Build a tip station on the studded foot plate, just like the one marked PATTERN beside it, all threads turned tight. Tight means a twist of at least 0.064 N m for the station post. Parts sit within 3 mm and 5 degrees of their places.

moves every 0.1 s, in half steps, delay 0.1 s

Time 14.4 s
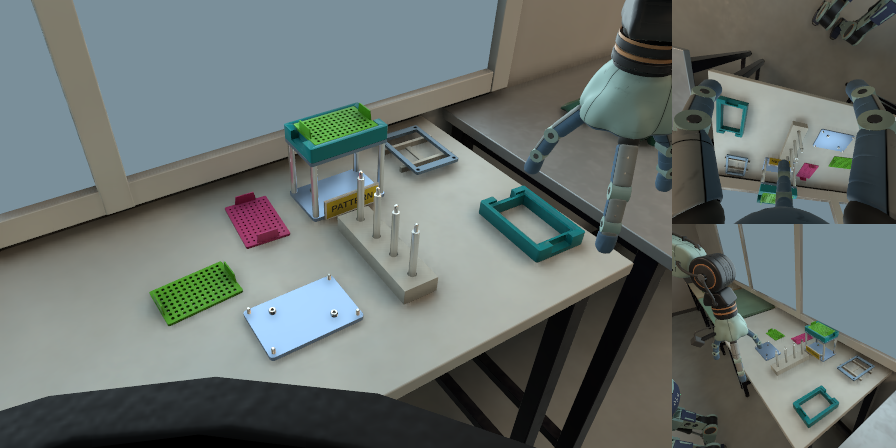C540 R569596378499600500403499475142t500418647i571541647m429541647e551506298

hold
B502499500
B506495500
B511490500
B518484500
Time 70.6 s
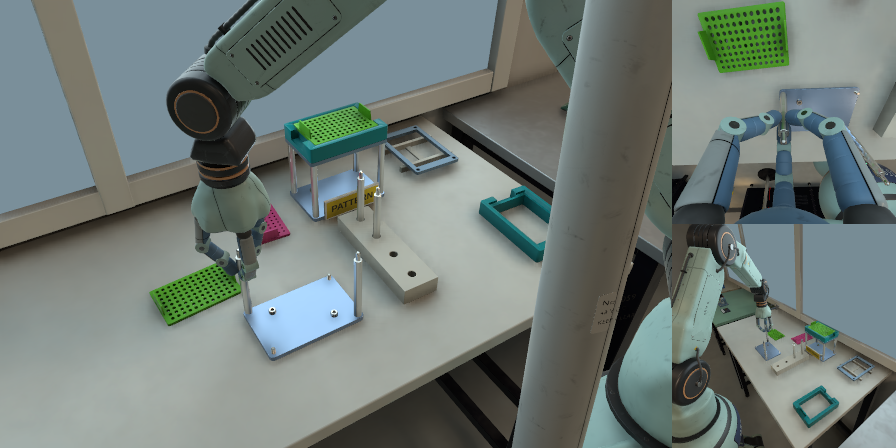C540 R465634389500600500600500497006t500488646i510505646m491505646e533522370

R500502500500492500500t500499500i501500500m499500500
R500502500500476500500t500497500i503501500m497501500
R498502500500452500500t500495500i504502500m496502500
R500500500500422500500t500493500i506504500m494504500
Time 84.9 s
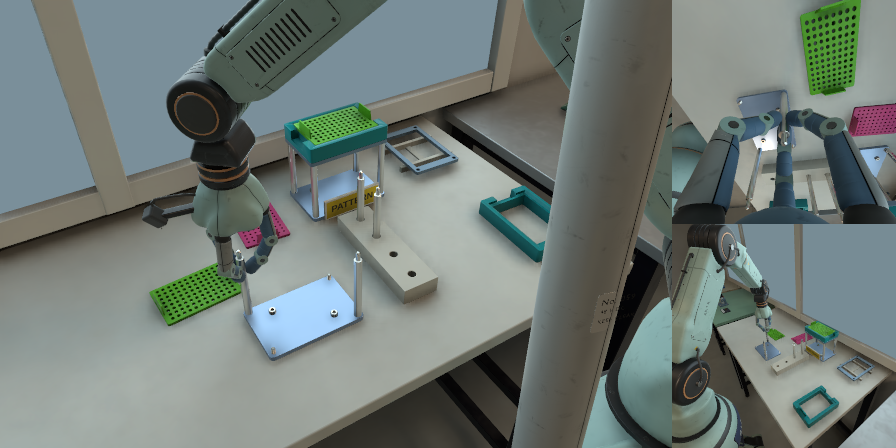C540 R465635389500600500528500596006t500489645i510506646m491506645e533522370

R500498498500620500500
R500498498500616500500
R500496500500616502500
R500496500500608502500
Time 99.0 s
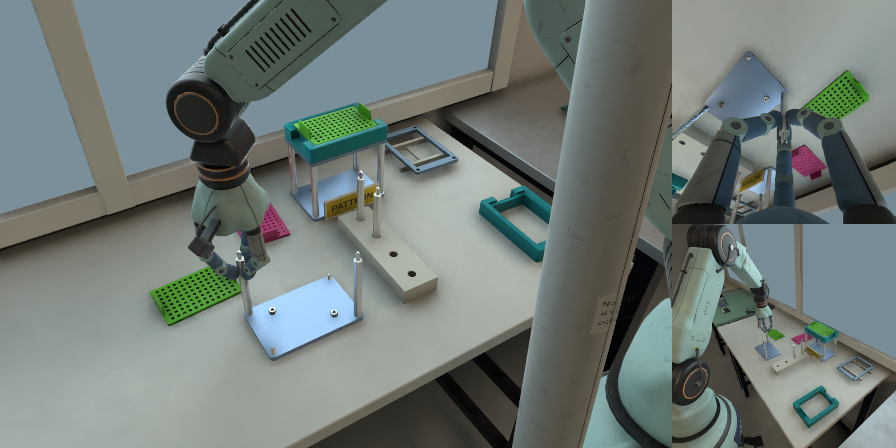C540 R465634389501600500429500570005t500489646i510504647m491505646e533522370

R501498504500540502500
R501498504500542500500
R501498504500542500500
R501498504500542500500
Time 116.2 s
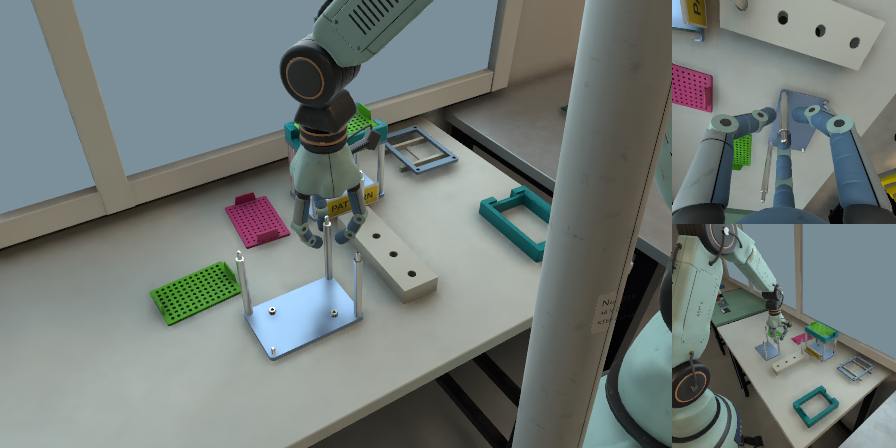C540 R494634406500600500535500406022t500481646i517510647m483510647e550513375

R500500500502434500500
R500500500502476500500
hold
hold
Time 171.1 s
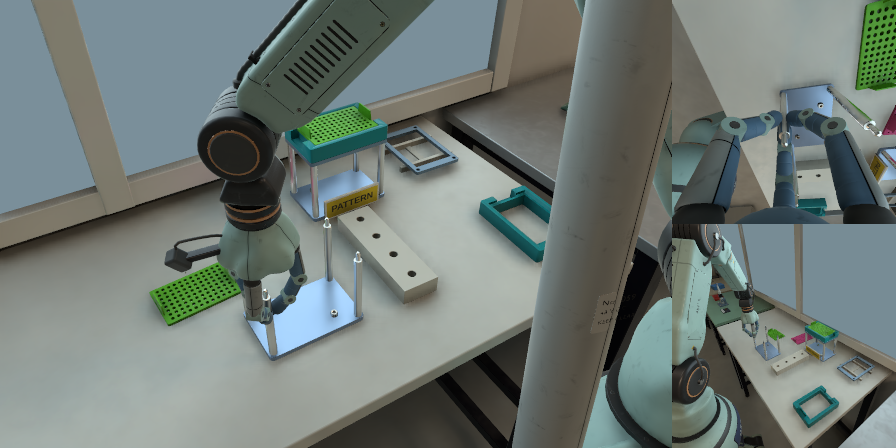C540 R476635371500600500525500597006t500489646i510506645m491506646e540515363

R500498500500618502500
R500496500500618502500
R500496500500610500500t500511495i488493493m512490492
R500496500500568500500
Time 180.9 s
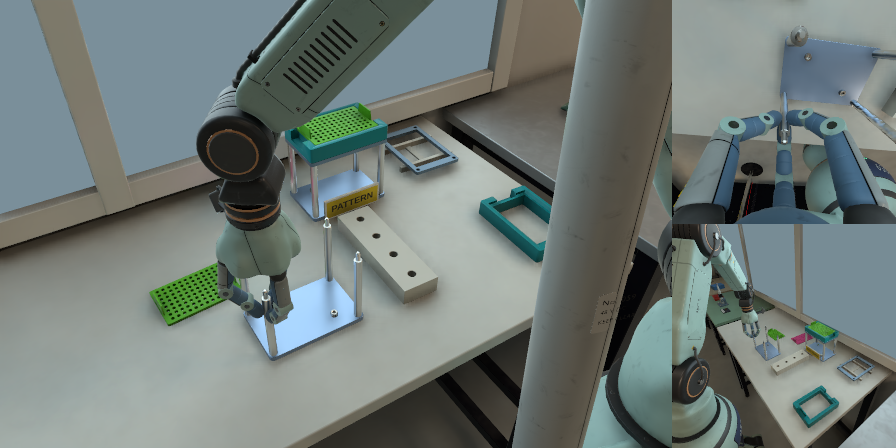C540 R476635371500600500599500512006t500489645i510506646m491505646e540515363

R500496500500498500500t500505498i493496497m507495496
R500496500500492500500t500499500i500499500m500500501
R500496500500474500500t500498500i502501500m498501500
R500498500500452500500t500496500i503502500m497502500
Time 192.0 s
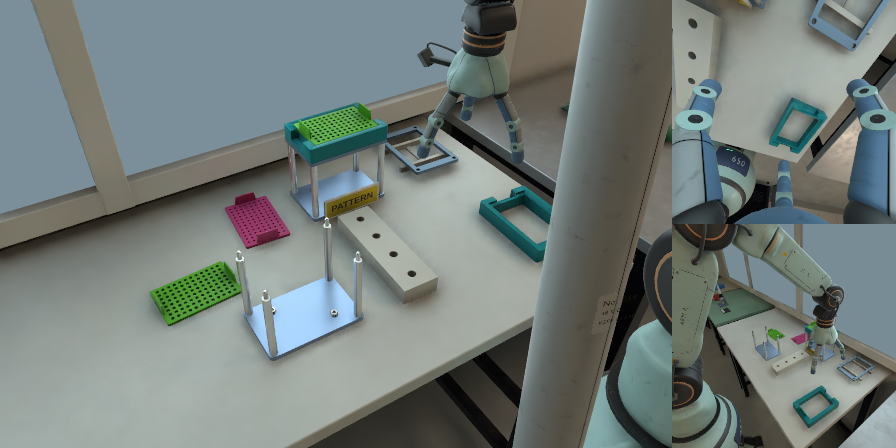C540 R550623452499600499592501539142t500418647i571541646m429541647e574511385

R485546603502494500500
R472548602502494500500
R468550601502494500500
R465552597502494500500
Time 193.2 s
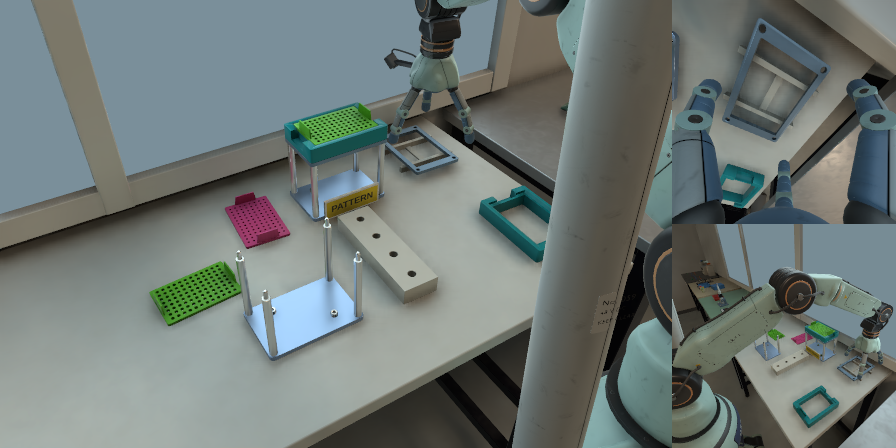C540 R541644497500600500588500547142t500418647i571541646m429541647e564549421

R496512499
R492522500
R494532501
R496536501
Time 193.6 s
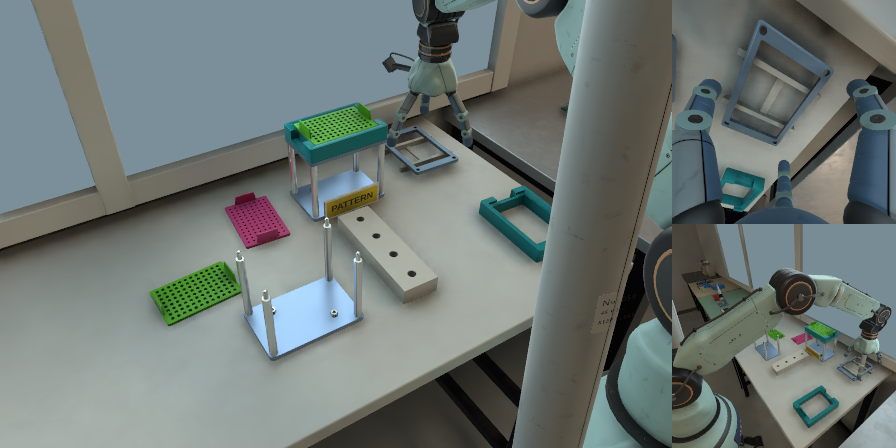C540 R540646497500600500588500547142t500418647i571541646m429541647e564550421

R498534500
R500528500
R500516500
hold
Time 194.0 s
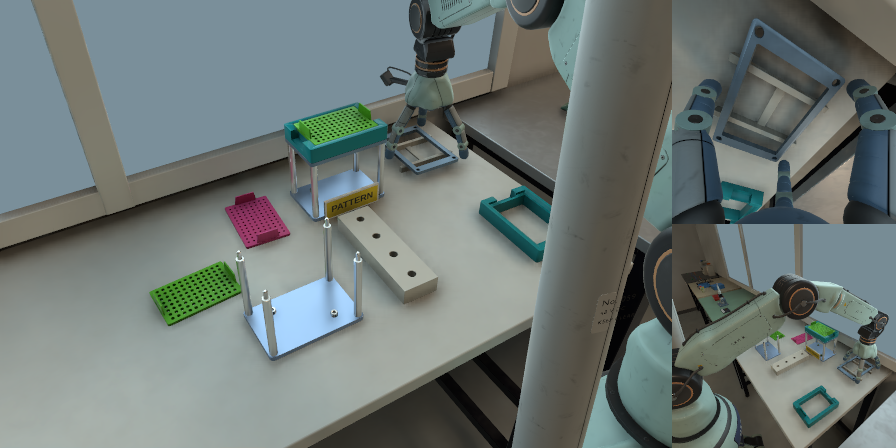C540 R539653497500600500588500547142t500418647i571541646m429541647e563554423

R500500500
hold
Rt500505500i494497501m504497500
hold
Rm504498500
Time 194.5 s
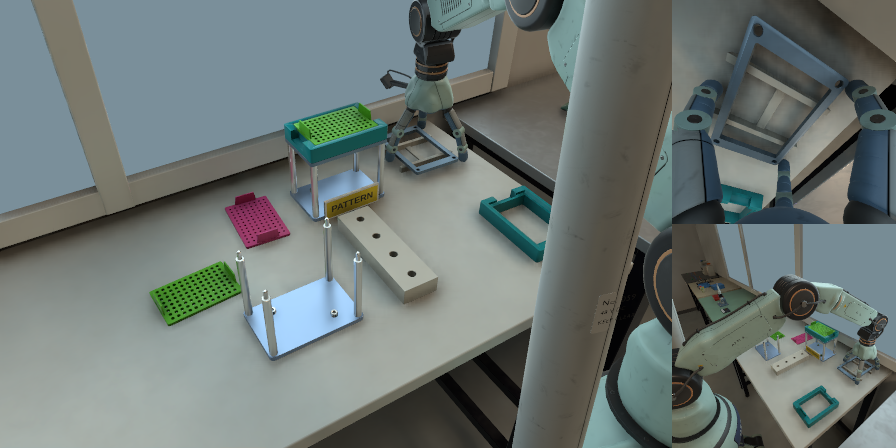C540 R539654497500600500588500547142t500421647i568539647m431539647e563554423

Rt500503500i496498500m504498500
Rt500503500m504498500
Rt500503500i497498500m504498500
Rt500498500i497498500m503498500
Ri497498500m504498500
Ri501500500m504498500
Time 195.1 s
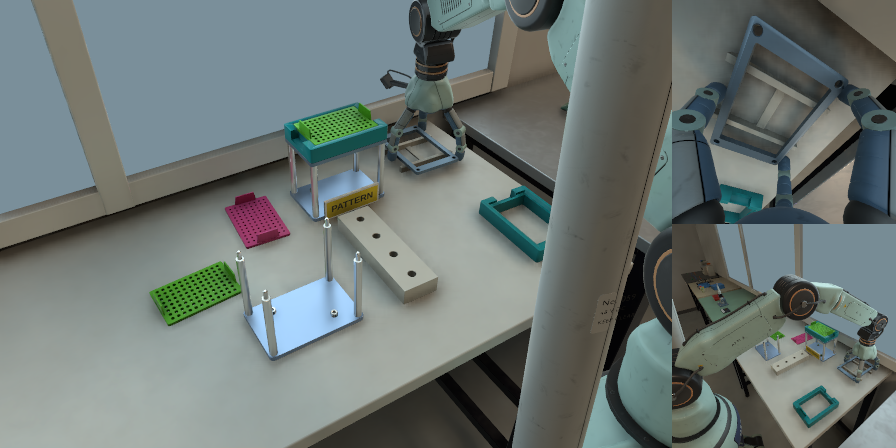C540 R539654497500600500588500547131t500423647i562536647m438536647e563554423

Rm504498500
Rm503497500
Rm503497500
Rm499500500
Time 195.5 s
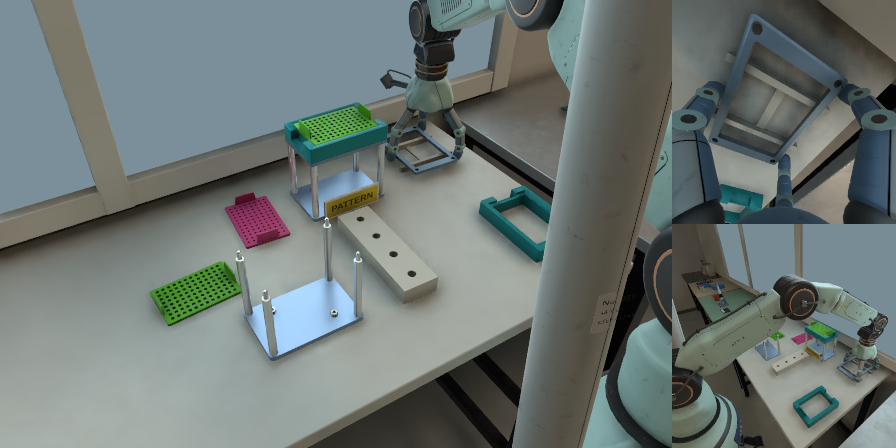C540 R539654497500600500588500547130t500422647i563536647m442534647e563554423

Rt500510501i492496501m507496501
Rt500517502i483490502m515491501
Rt500521502i477486502m523486500
R500496500t500519503i482486502m519486500
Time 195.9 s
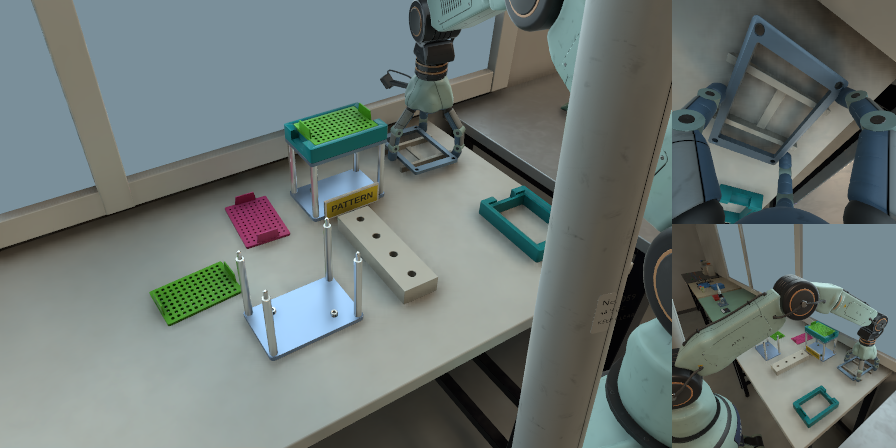C540 R539654497500600500588500547119t500425647i556535648m448534647e563554423

R500480500t500523502i487486500m515483499
R500458498500498500500t500522502i488488500m513485499
R503436483500492500500
R505420466500486500500
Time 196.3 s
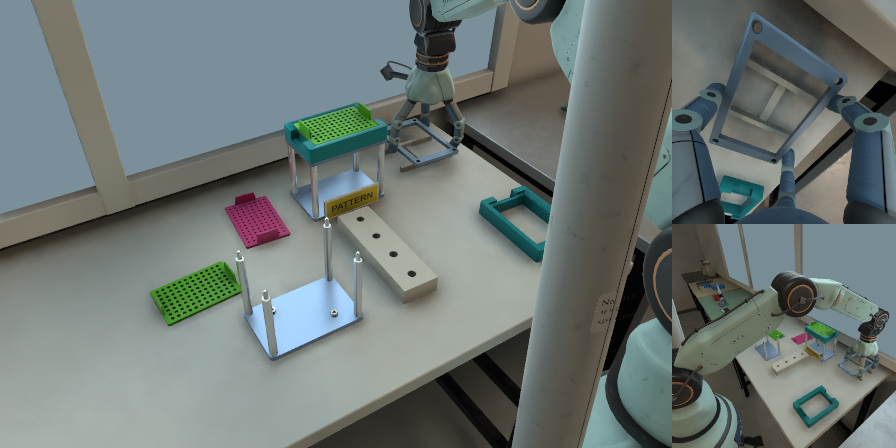C540 R539648497500600500588500548110t500425646i547534649m455534647e563551422

R508422449500478500500i491487500m511484499
R509428437500472500500
R510430430498468500500i492486500
R509428429498468498500
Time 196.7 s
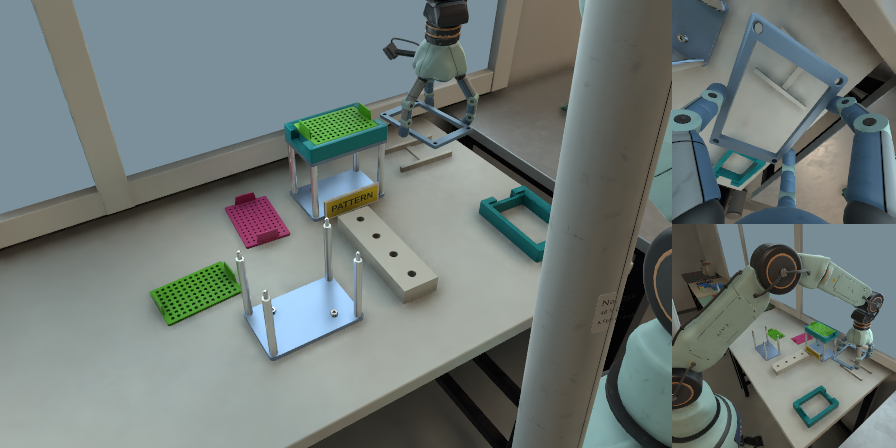C540 R541631485500600501578500563109t500425646i546534649m456534647e566535411

R507430429498468498500
R503434426498468500500i493485500m510483499
R496442421498466500500
R485448417498462498500
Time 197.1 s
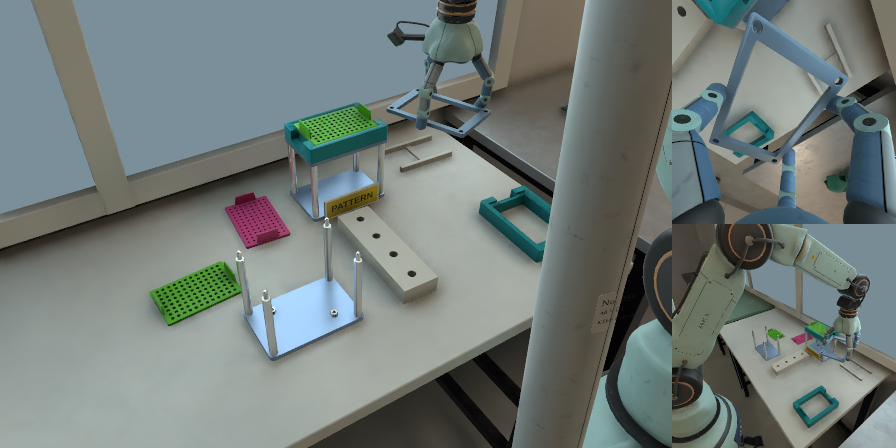C540 R543617469500600501560500580109t500425646i546533649m456534647e569519397

R469464419498462498500
R456478419498464500500m508482500
R446494419498466500500
R439504423498466500500
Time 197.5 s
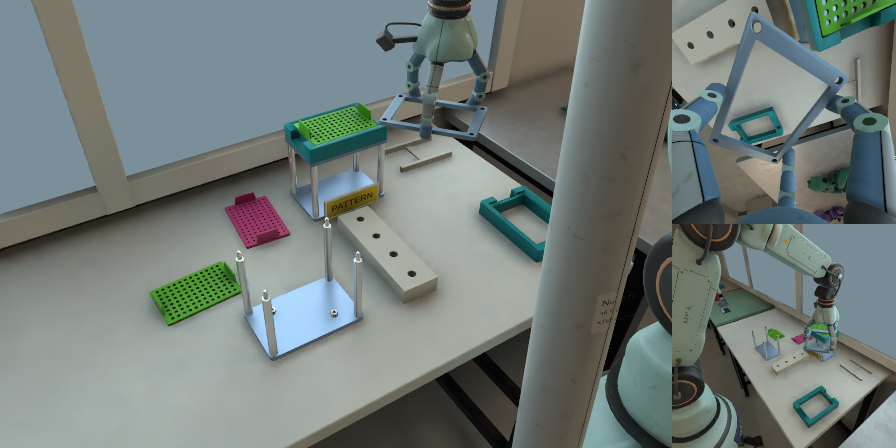C540 R535610451500600501535499594109t500424646i546533649m456533647e571510382

R436510428498468500500i494485500m508482499
R434514428498470500500
R434516428498470500500
R434516430498468500500
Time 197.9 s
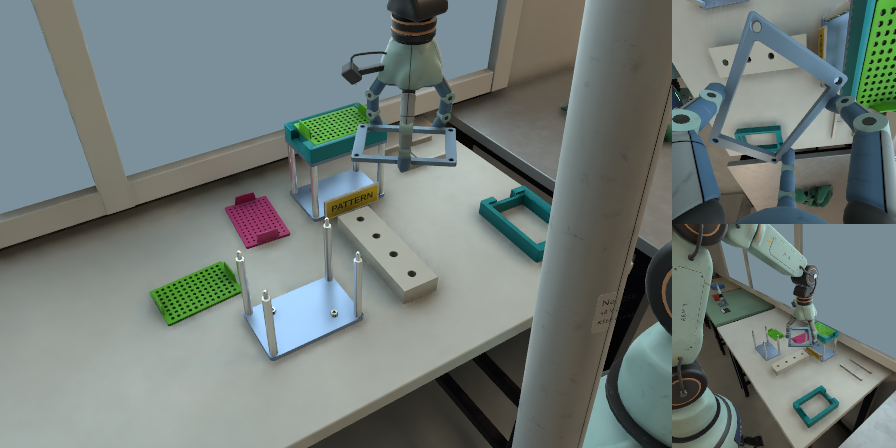C540 R521613435500600501512499599109t500424645i547532649m456533648e568507376

R434516428498468500500
R432516429498468500500
R434516430498470502500
R434516428498470502500
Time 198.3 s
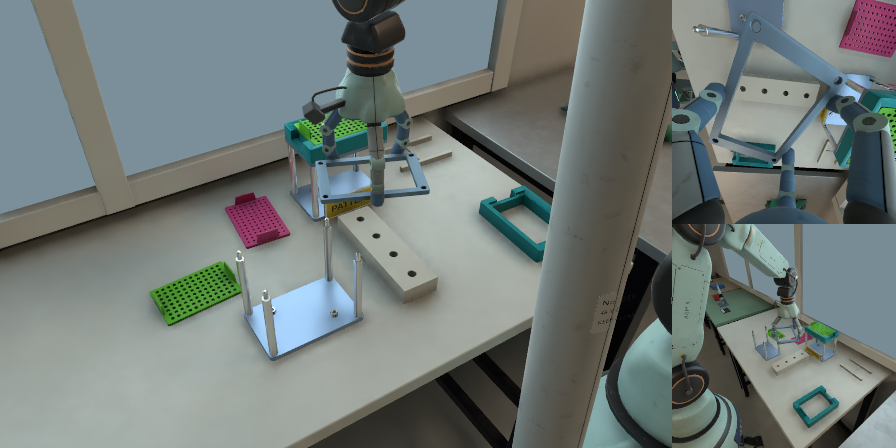C540 R507616419501600500487500599109t500424645i547532649m456533648e564507373

R434514430500470500500t500524503i495485499m507482498
R434514430500468500500
R434516430498468502500
R437514434498470502500
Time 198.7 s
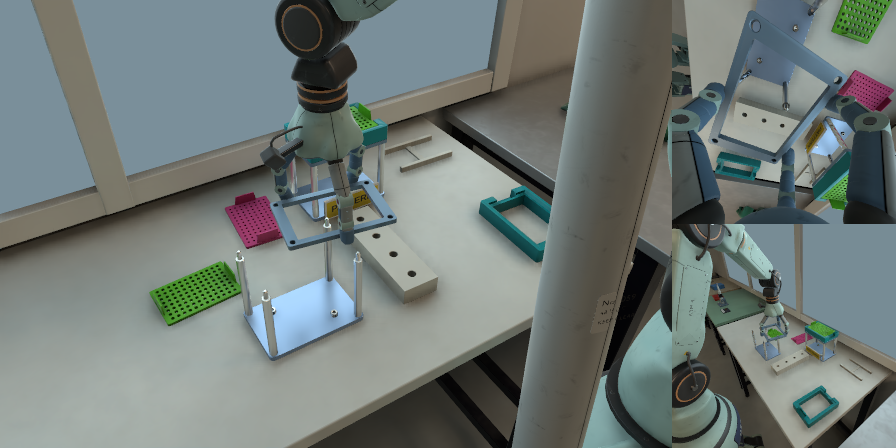C540 R492620403501600501464499593109t500424645i547532648m456532647e557509370

R450512445498478500500m506482499
R465508462498484500500
R484504481
hold
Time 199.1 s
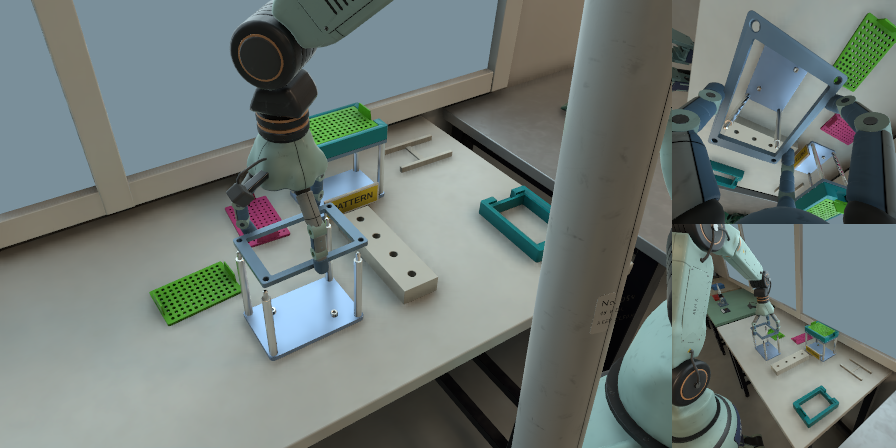C540 R483622393500600500450500587109t500423645i547532648m456532647e550511368

Ri496486500m505482499
hold
R500500502
R499506504500500502500
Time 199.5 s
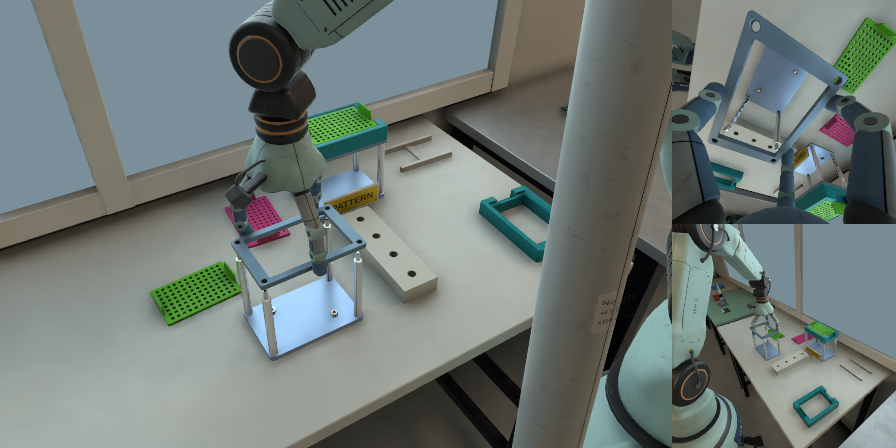C540 R483622393500600500450500587109t500423645i547532648m456532647e550511368

R499512504
R499512504502500502500
R500512502i497485500
R500512500500500502500
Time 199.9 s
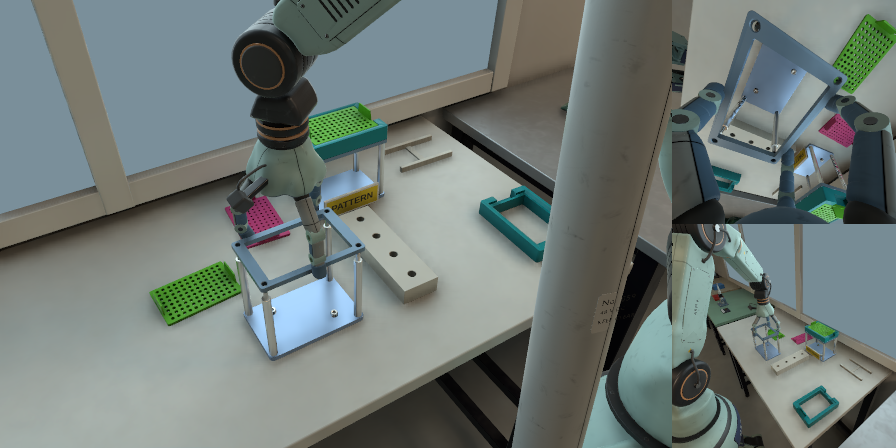C540 R482624394499600501450498587109t500423645i547532648m456532647e549511368

R500512500
R500512500m504481500
R500512500
R500510500
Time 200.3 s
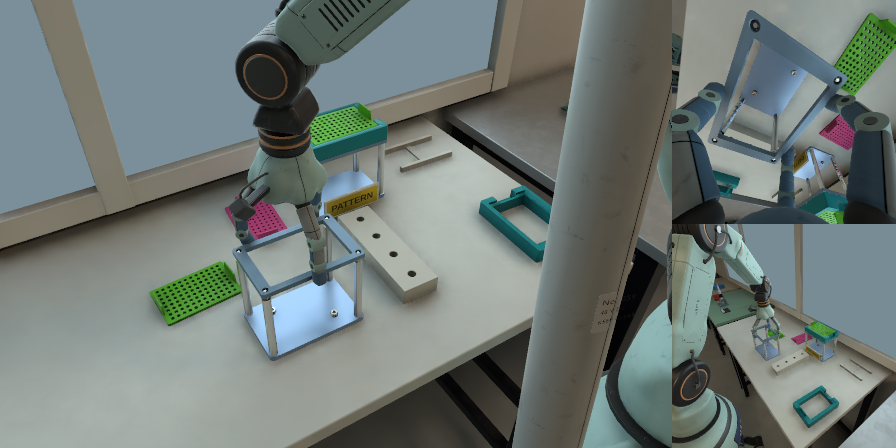C540 R482627394498600501450498587109t500423645i547532648m455532647e549512369

R500510500
hold
Rt500526504i498485500m505481499
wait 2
R500502500t500513503i498495500m504494500
Rt500501500i499500500m500500501
Rt500498500i502501500m498501500
Rt500496499i504501500m496501500
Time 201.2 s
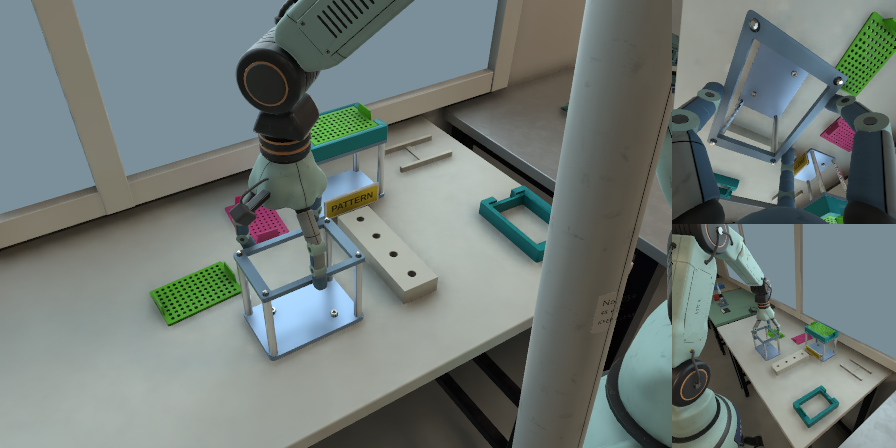C540 R482629394498600501450498587111t500422645i547532648m455533648e548513369

Rt500494500i512504500m484506500
Rt500494501i524509498m472511498
Rt500497501i520508498m477508498
Rt500501501i512504498m489503498
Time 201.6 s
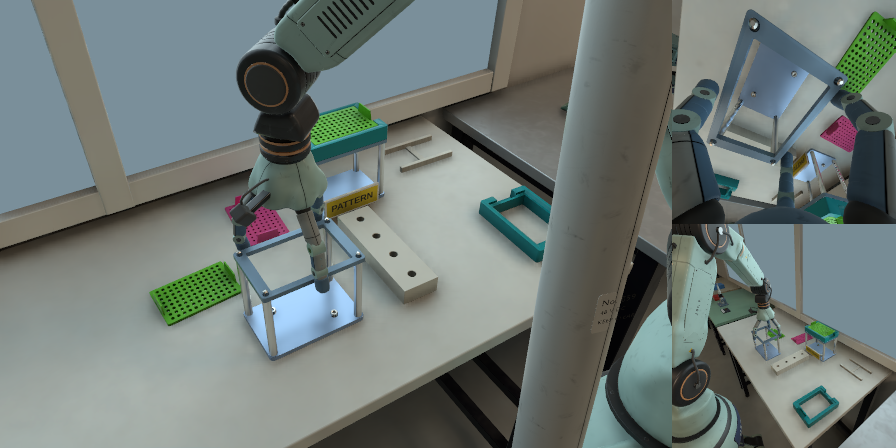C540 R482629394498600501450498587134t500415645i559537649m440539648e547513369

Rt500503501
hold
R500488500500500498500t500502501m500499500
R500468500
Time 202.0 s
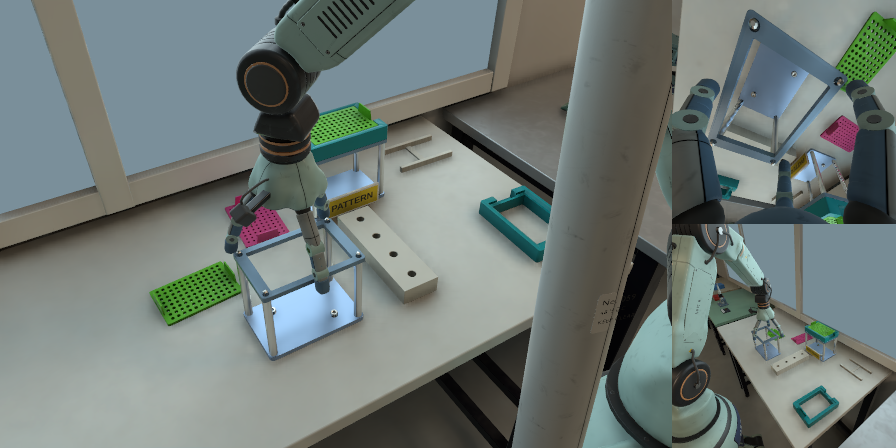C540 R482629394498600501450498587142t500417646i570541647m429542647e548513369

R521460510500490498500
R556464525498474498500
R586472539498462498500
R602480546500456498500
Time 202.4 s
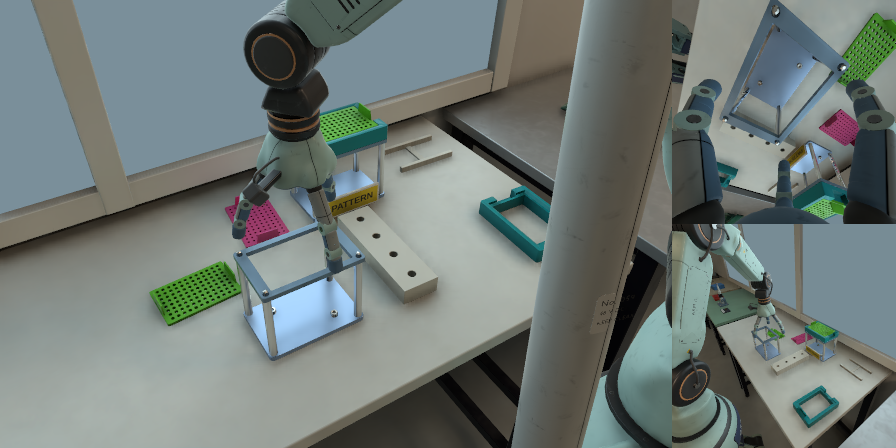C540 R488622396499600500442499582142t500418647i571541647m429541647e554509368

R604488548502452498500
R606492549502452498500
R608498549500450498500
R610504548500450498500
